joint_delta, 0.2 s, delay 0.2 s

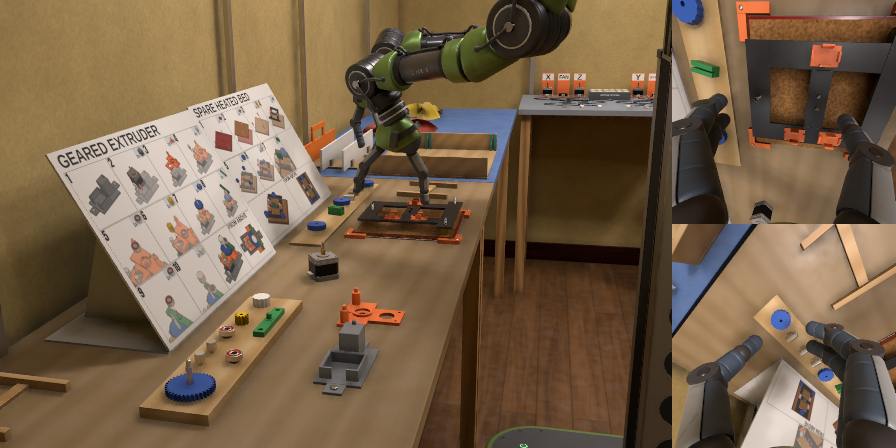R joints 4 5 83 -25 -55 -139, 546 -291 115, 0 0 -100, -80 60 0, 48, tips 0 -33 146, 12 32 146, -12 32 146. L joints -27 11 69 16 -108 24, 436 7 73, 14 -8 -99, -99 5 -14, 122, tips 0 70 146, 12 -69 147, -12 -69 147. Torso joints 838. Base. Camera 146 1482 444, 26 -93 -28, -97 -26 -2

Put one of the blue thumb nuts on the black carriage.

R499515482507506494501t500501500i500500500m500499500 L520387678285469197499t500500500i500499500m500499500
